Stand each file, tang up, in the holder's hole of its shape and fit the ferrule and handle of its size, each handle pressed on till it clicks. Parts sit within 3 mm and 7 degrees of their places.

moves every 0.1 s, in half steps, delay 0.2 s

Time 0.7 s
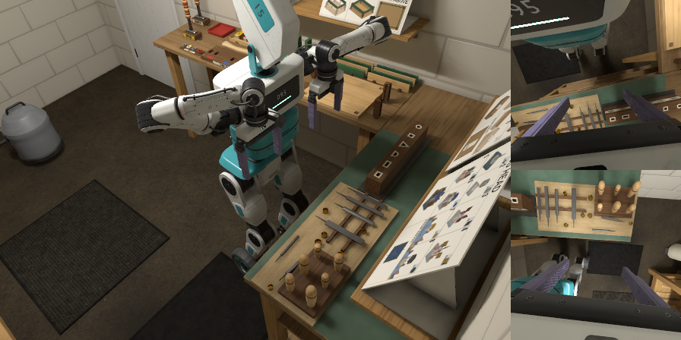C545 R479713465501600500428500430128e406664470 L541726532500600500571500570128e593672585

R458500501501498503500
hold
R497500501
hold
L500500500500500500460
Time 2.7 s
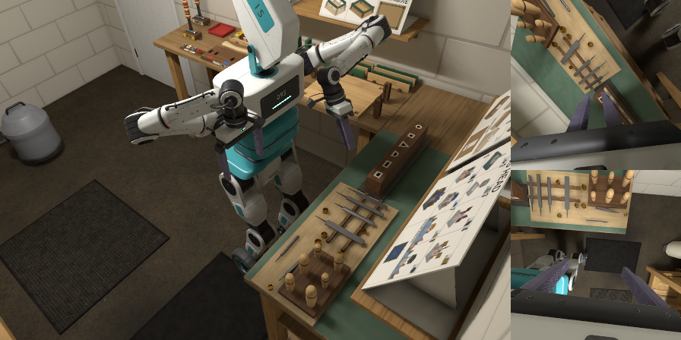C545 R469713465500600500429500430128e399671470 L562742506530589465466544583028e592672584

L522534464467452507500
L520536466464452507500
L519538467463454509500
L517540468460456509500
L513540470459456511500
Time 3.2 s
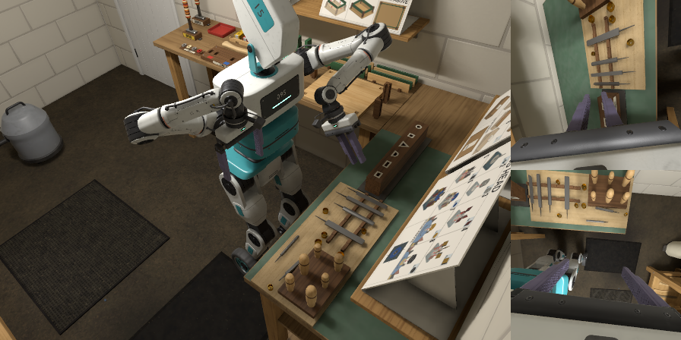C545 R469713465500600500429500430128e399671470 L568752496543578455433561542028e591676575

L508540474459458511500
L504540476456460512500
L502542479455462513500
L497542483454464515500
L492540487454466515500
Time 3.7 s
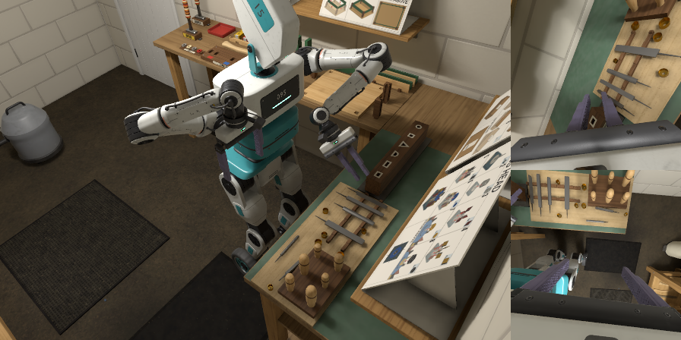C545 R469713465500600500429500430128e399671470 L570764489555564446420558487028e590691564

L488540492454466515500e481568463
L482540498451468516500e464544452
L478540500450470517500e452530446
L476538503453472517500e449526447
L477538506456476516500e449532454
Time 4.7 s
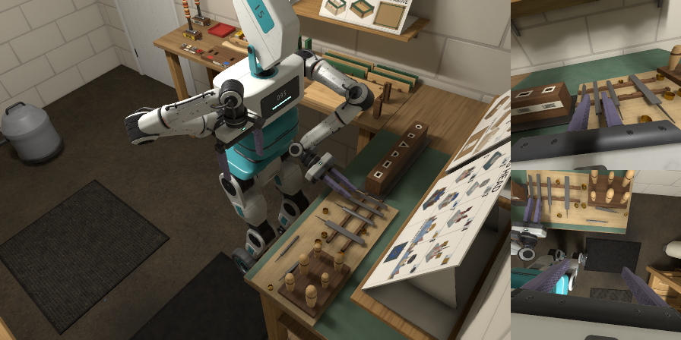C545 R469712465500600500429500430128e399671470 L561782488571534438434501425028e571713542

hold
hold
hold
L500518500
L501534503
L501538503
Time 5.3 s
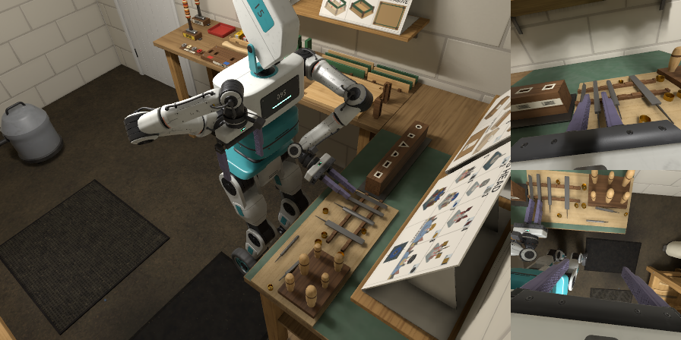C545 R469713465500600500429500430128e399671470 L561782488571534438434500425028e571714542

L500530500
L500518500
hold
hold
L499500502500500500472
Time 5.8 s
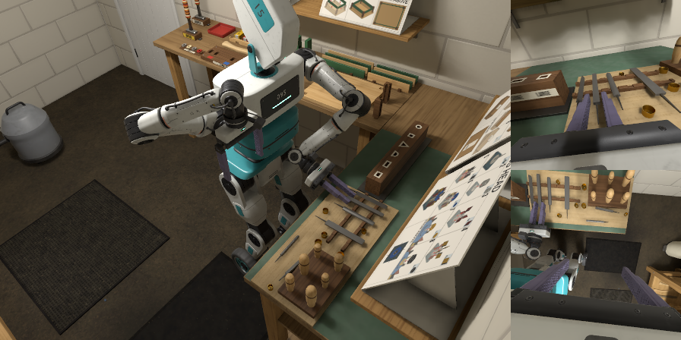C545 R469713465500600500429500430128e399671470 L561790488571534438434500425028e570719542

hold
L498500499
hold
hold
hold
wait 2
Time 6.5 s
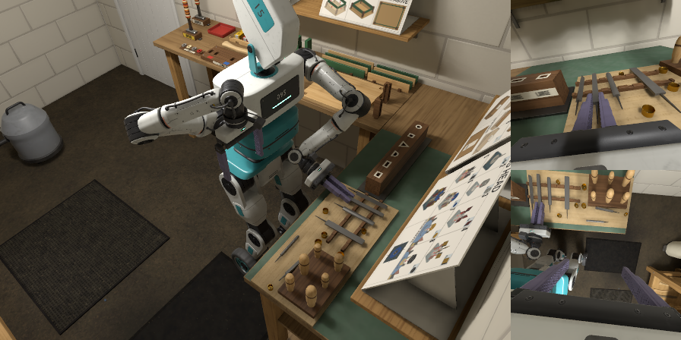C545 R469713465500600500429500430128e399671470 L561790488571534438434500425014e570719542

L506472499502500504500
L514446497506500509500
L537442491518498519500
L557450487529498532500e576404567
L565454485532500538500e577406587
L565456485534500539500
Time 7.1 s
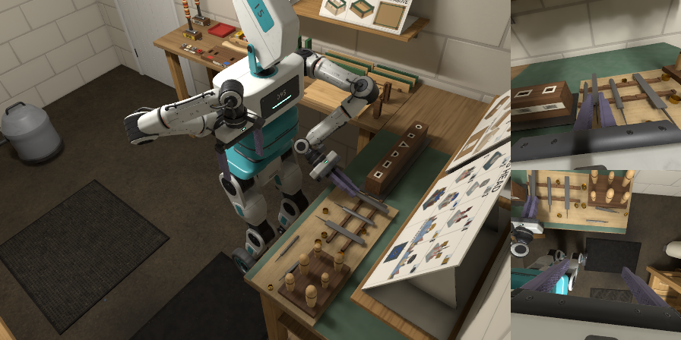C545 R469713465500600500429500430128e399671470 L569779487565553445435501424014e582702551

L565454485536500540500
L561450488536500540500
L553450497534500539500
L543446507534500539500
L531442523534500539500
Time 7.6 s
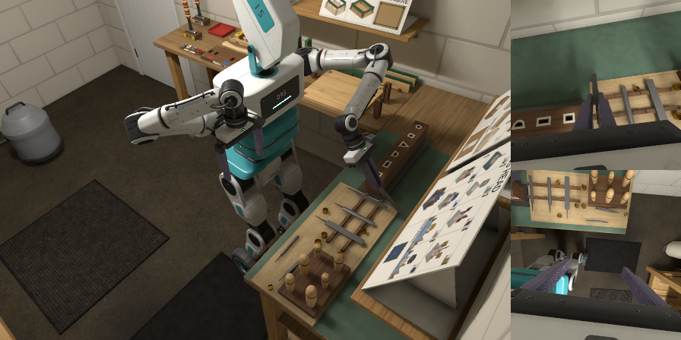C545 R469713465500600500429500430128e399671470 L586766484535589470435501424014e593689570

L519438537536500540500
L506434549536502540500
L496430557536502540500
L492430559535500538500
L491438557533500534500
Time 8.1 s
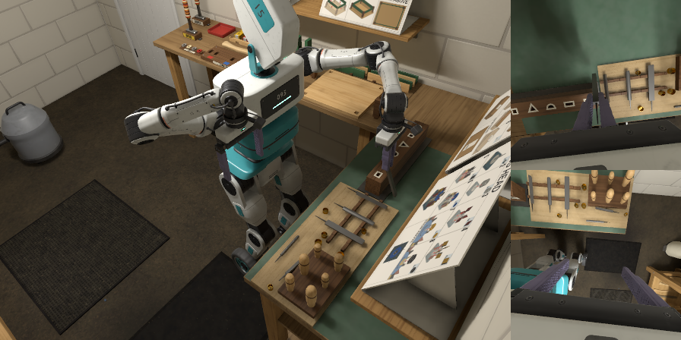C545 R469713465500600500429500430128e399671470 L590749495496600503435499424014e591687568

L492464545524500525500
L494492530516500516500
L497502515509500508500e495502489
L499502504e496496495
hold
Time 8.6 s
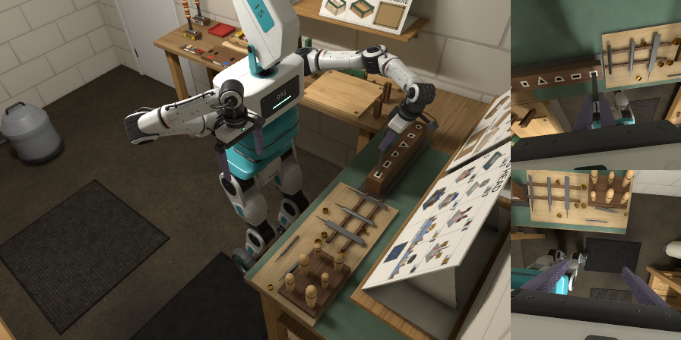C545 R469713465500600500429500430128e399671470 L588740505474594522435500424014e588688563

hold
hold
L500502500
L500508500
L500510500
L500510500
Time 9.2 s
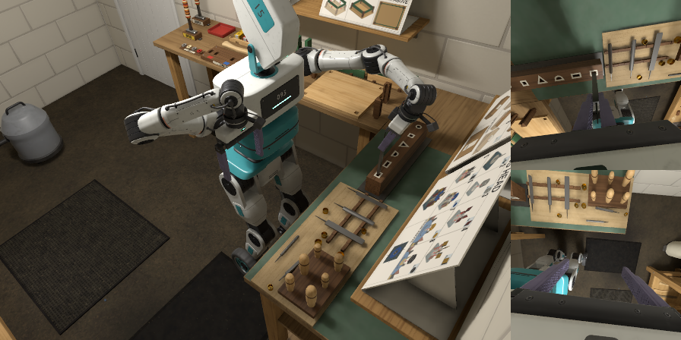C545 R469713465500600500429500430128e399671470 L588741505474594522435500424014e588688563

L500510500
L500510500
L500506500
L500502500
hold
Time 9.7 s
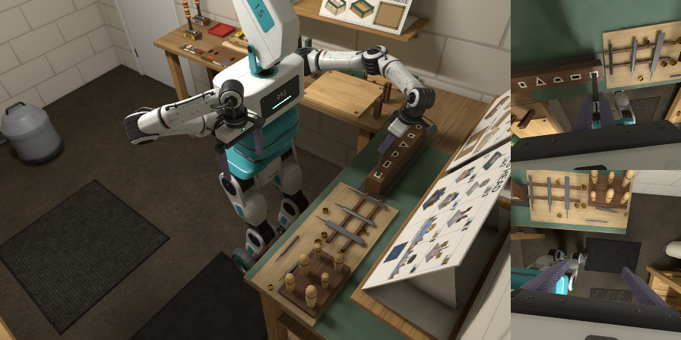C545 R469713465500600500429500430128e399671470 L588744505474594522435500424014e589689563

hold
L500522500
L500546500
L500556500
L500554500
L500544500
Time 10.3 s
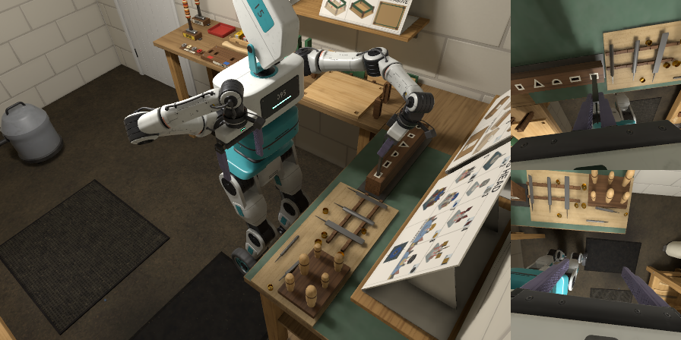C545 R469713465500600500429500430128e399671470 L588751505474594522435500424014e591693564

L499532502500500500511
L500516500
hold
hold
hold
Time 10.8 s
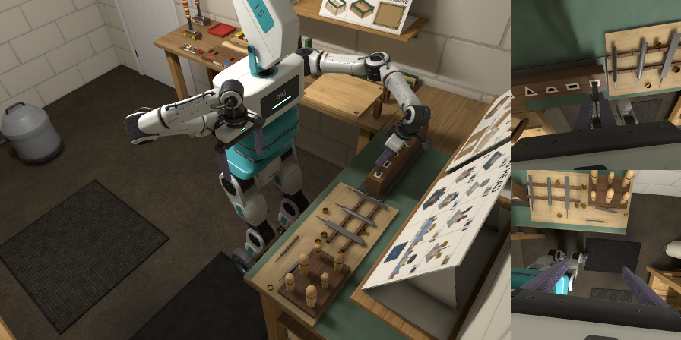C545 R469713465500600500429500430128e399671470 L588760505474594522435500424025e592696564

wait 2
L500468500
L497442501499500497503
L481452507491500489500
L465480513483500479500
L456506519479500474500
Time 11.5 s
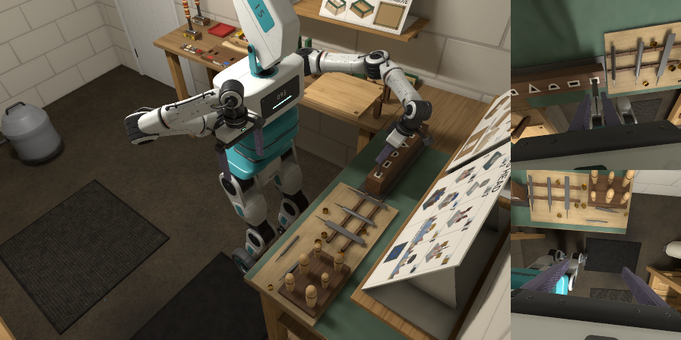C545 R469713465500600500429500430128e399671470 L587752505476595521435500424025e592691567

L451530520476500472500
L449542519474500471500
L448550513470500466500
L449560505464502460500e498478513
L461566491461502457500e486486478
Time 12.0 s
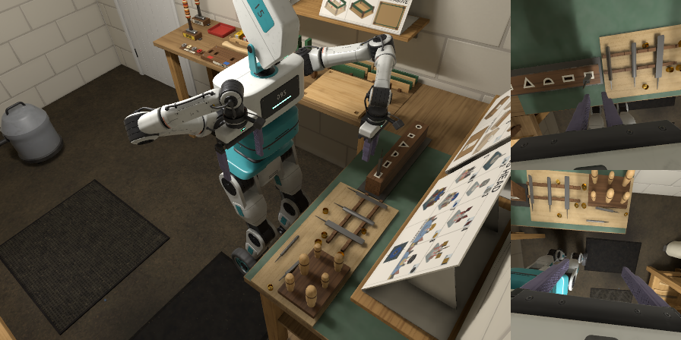C545 R469713465500600500429500430128e399671470 L575758509504600498435501424028e598685582

L477568473461500457500
L495568453463500458500
L510564442463500461500
L515552445471500468500
L514538457478500476500
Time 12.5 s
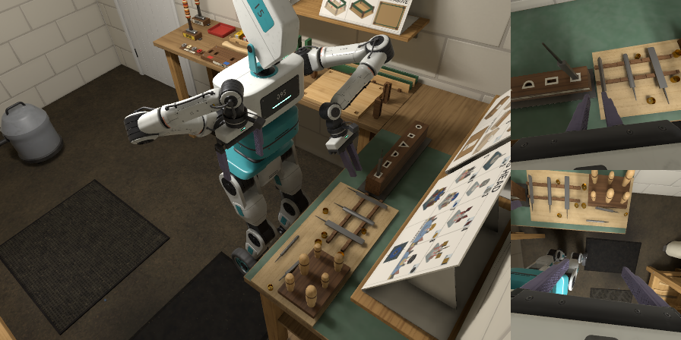C545 R469713465500600500429500430128e399671470 L568776502542584465435501424028e591688567

L510520473487500487500
hold
L503500499498500499500
hold
hold
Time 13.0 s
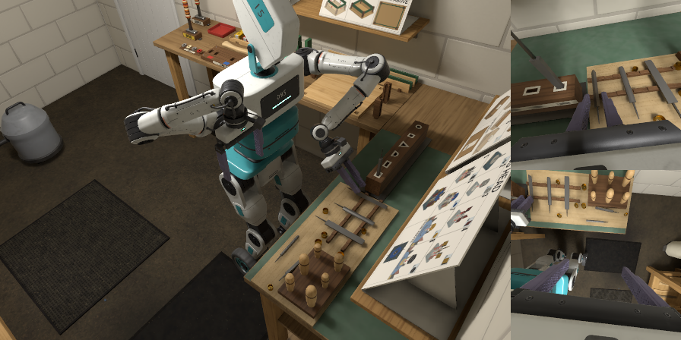C545 R469713465500600500429500430128e399671470 L570783495553571454435500424028e588695560

L503516499
L503534499
L503538499
L501530498e493516488
L500518500
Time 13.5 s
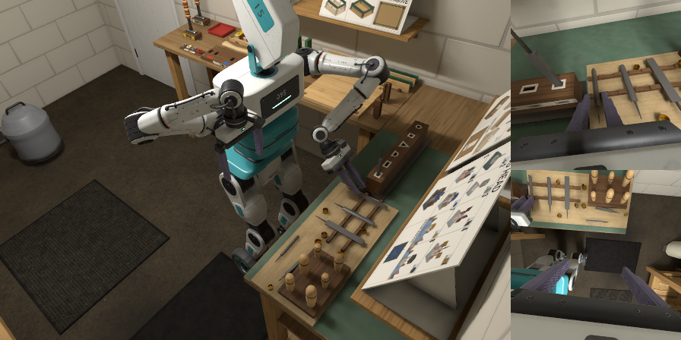C545 R469713465500600500429500430128e399671470 L571788495554571454435500424028e588699558

hold
hold
L500498500500500500472
hold
L500500500
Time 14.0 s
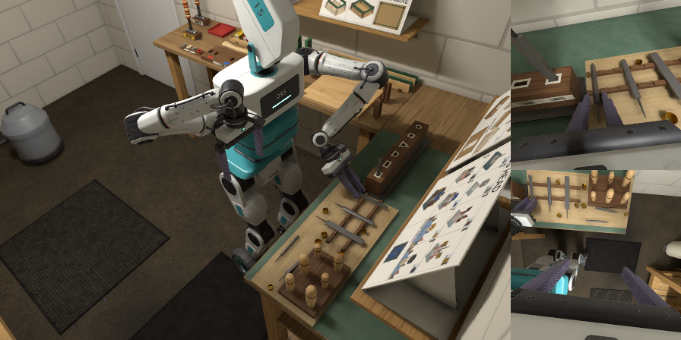C545 R469713465500600500429500430128e399671470 L571791494554571454435500424028e587700557

hold
hold
hold
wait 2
L499472504503502499500
L498442511508506498500
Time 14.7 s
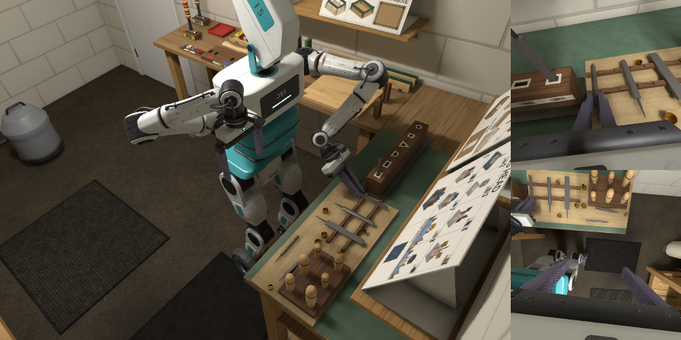C545 R469713465500600500429500430128e399671470 L571791494554571454435500424014e587700557

L493426529519518496500
L488426550532528492500e506416545
L488428562539534492500e499410552
L488430564542536492500e497416558
L487428566542536492500
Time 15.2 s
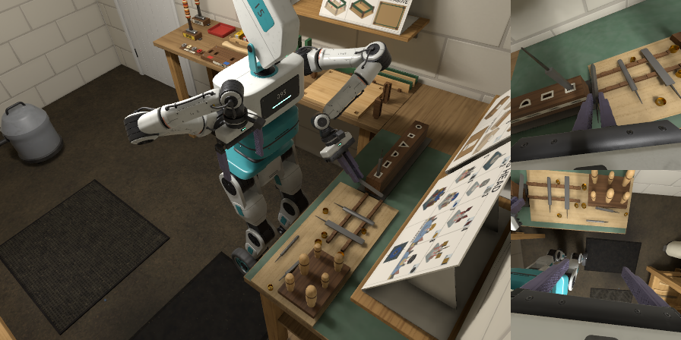C545 R469713465500600500429500430128e399671470 L569773504548578460422518441014e589681568

L487430566543536490500
L492430567543538490500
L499432567544538491500
L512434565544536491500
L523438563543536490500
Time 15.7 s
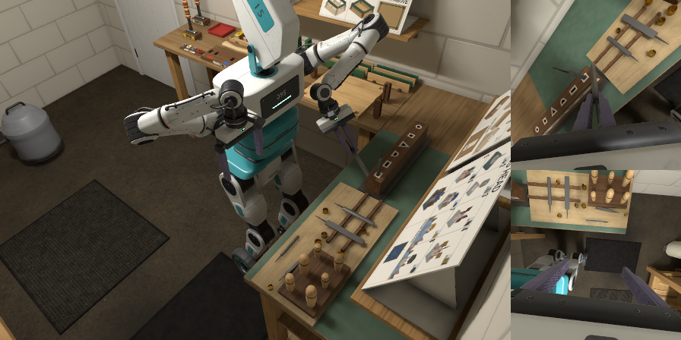C545 R469713465500600500429500430128e399671470 L566752524543588479410542489014e588665585

L536442562543536490500
L548444561543536490500
L559452556544536491500e507498550
L568460550543536490500e507502540
L575472538543536490500e510510528
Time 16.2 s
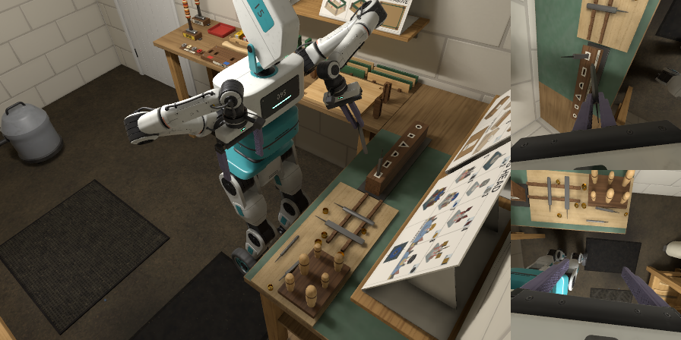C545 R469713465500600500429500430128e399671470 L576738539546589497416544533014e590662600

L580486527543536490500e510514514
L585500516543536490500e511516498
L588512505543536490500e513518487
L592522496541538489500e512520482
L593526490540538491500e510520478
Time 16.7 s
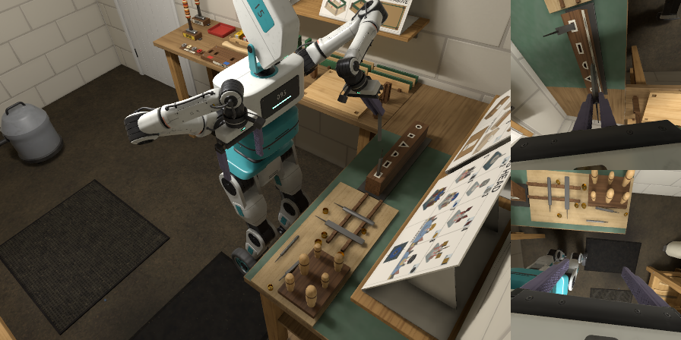C545 R469713465500600500429500430128e399671470 L598736546554583515438527573014e593666603

L589526489540536491500
L580526491535532490500
L559532491524524492500
L535534494514514497500
L515522496506506499500
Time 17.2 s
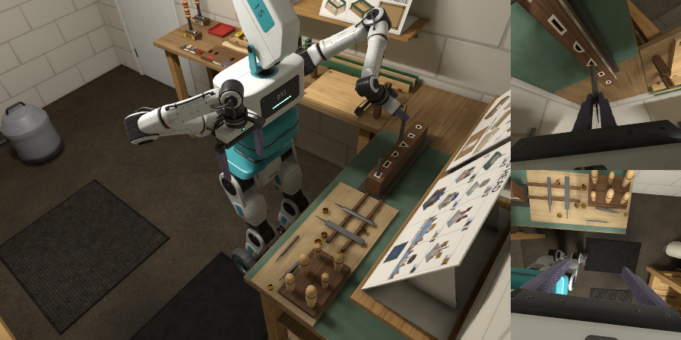C545 R469713465500600500429500430128e399671470 L620743544566572523464502593014e595672597

L504506498501502498500
hold
hold
hold
L500502500
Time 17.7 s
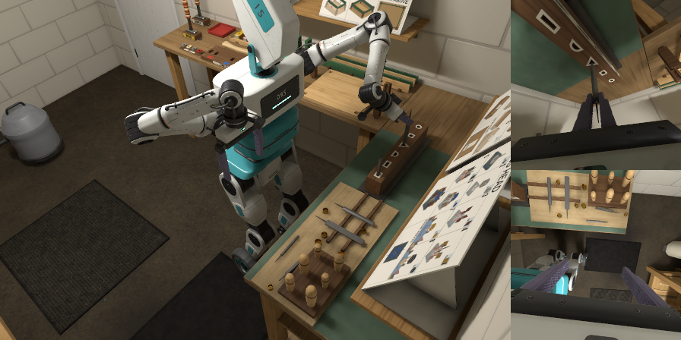C545 R469713465500600500429500430128e399671470 L622746544567571523467500594014e596673596

L501506498
L501510498
L500510500
L500510500
L500510500
hold
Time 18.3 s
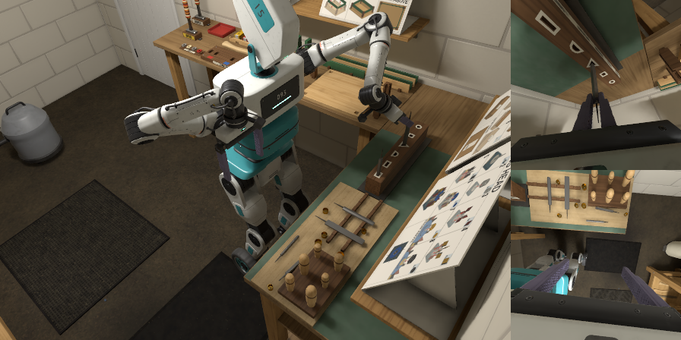C545 R469713465500600500429500430128e399671470 L622748544567571523467500594014e596674595

L500502500
hold
hold
L500524500
L500546500
L500556500
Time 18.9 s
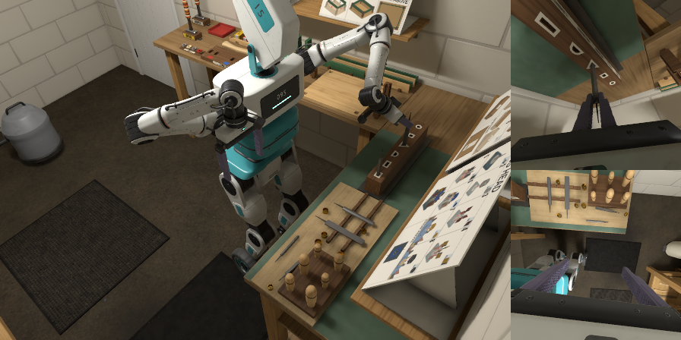C545 R469713465500600500429500430128e399671470 L622751543566571523467500594014e597675595

L500554500
L502546501
L502532501500502500511
L502516501
L502506501500500500500
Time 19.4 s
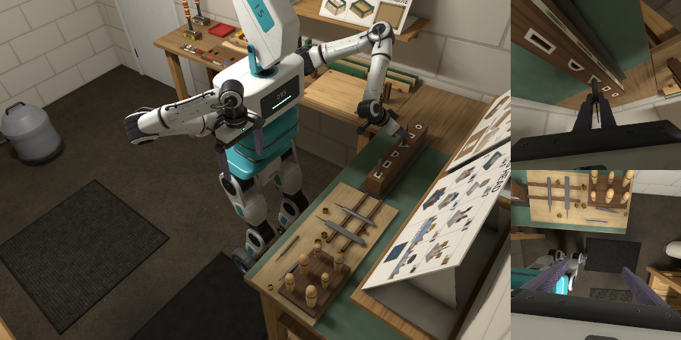C545 R469713465500600500429500430128e399671470 L622764543567571523468500595014e599681591

hold
hold
hold
L477478492498500499500
L452462485494496501506e486472486
L433474485481486504500
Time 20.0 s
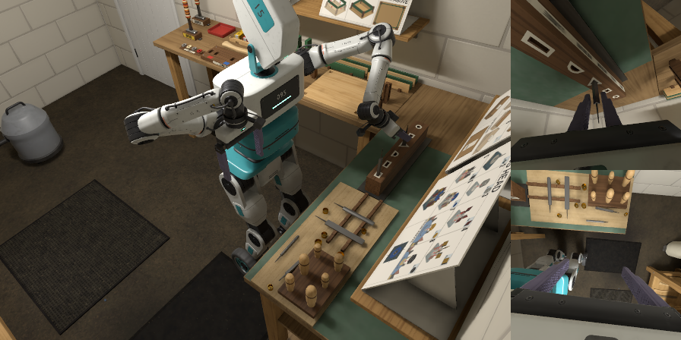C545 R469713465500600500429500430128e399671470 L622765544567571523467500595025e598681590

L420498487464478507500
L416516490456472509500
L417522488452470511500
L416524485451468513500
L417522481452468511500
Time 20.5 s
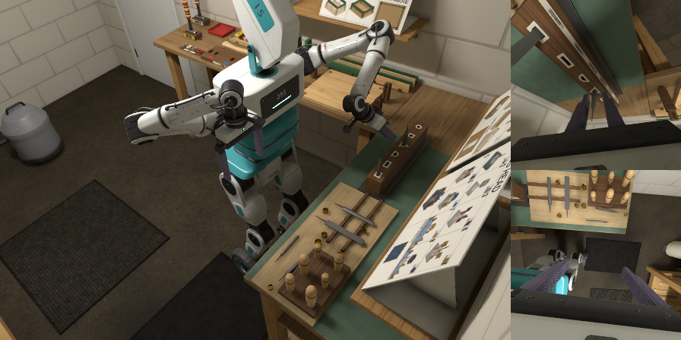C545 R469713465500600500429500430128e399671470 L602762539560579512451524584031e598679590

L420522476452468511500e499510483
L425522469450468510500
L429524462450468510500
L433524456449470512500
L437524451449470512500
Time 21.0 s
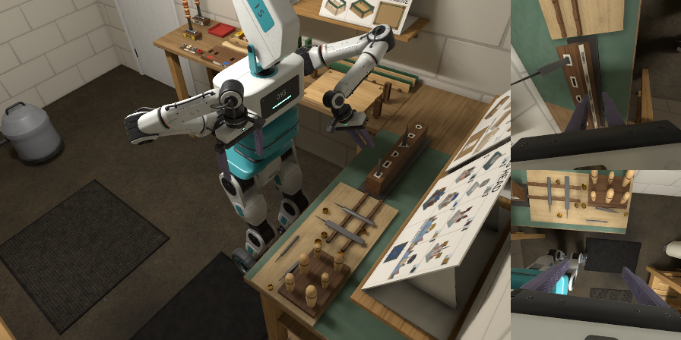C545 R469713465500600500429500430128e399671470 L580768533552585490427550547031e598684584

L439522443450470510500
L446522437452468511500e476538431
L452520435451468513500
L459520432449470512500
L467518427448470509500
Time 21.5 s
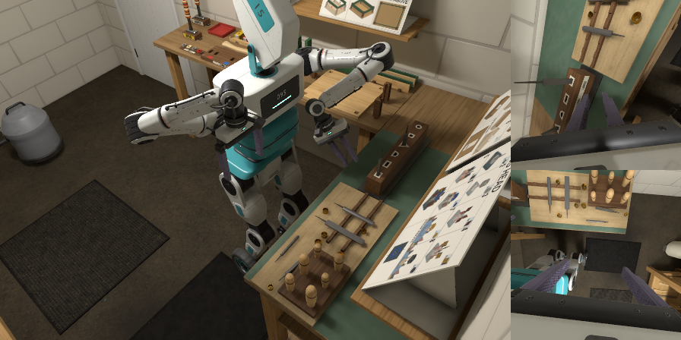C545 R469713465500600500429500430128e399671470 L564774517551579466415553498031e593694566

L475518426450470510500e464552445
L482516423450470510500e451530443
L488514420450470510500e442508442
L497512418450470510500e442506447
L500510421453472510500e446518455
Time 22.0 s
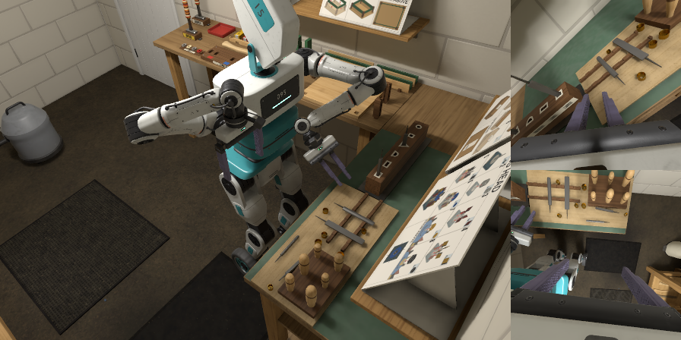C545 R469713465500600500429500430128e399671470 L556779497557563447419533452031e581705550

L500512428456474509500e455534463
L500510445466480508500
L501506462477486506500
L502502482487492501500
L501502496
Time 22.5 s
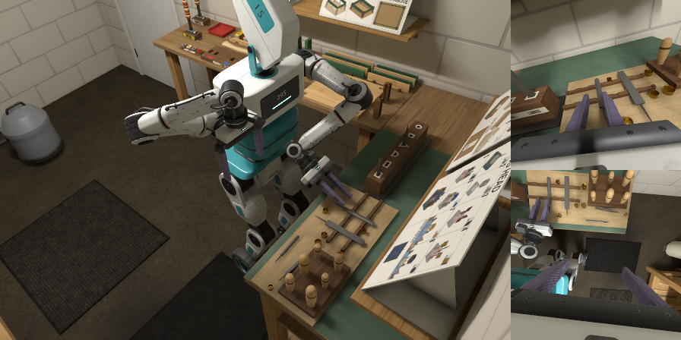C545 R469713465500600500429500430128e399671470 L556782478567545441433503426031e570713541

hold
hold
hold
hold
L503518499
L504534498501500503500
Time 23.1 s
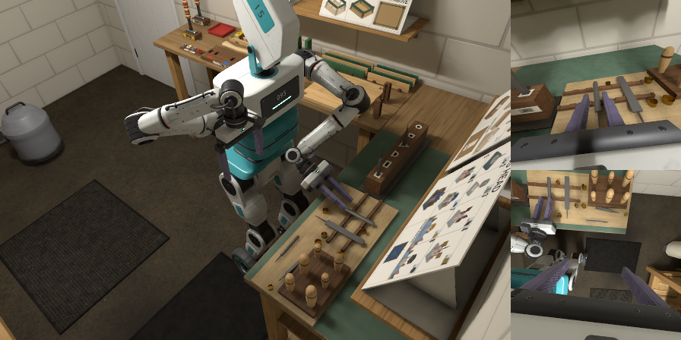C545 R469713465500600500429500430128e399671470 L556782476568543441434500425031e569713541

L502538497
L503530499500500500500
L499518502
L498506499
hold
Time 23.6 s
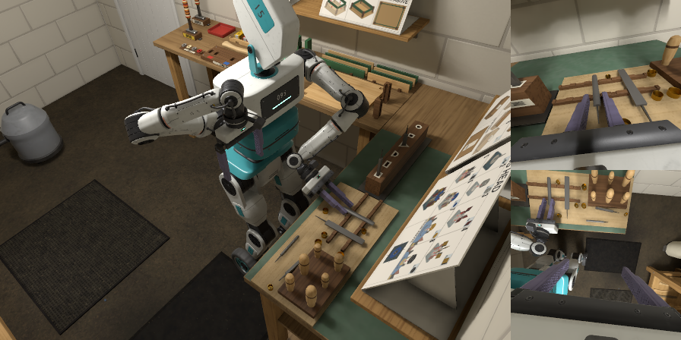C545 R469713465500600500429500430128e399671470 L557790476568544441434500425031e568719541

L500500500500500500469
hold
hold
hold
hold
hold
